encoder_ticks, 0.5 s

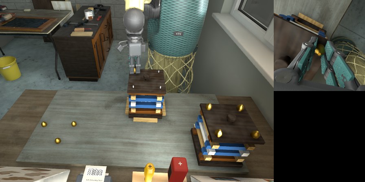R joints 159 2 0 127 -4 -32 79, 577 -236 1046, 1 0 -100, -97 -23 -1, 21. Torso joints 642. Base. Camera 1261 -151 1514, -74 -8 -67, -11 99 0
3862,2075,2043,3494,2004,1685,2945,21,642,0,0,2048

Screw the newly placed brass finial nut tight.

3860,2147,2084,3492,1859,1670,2741,36,643,0,0,2048
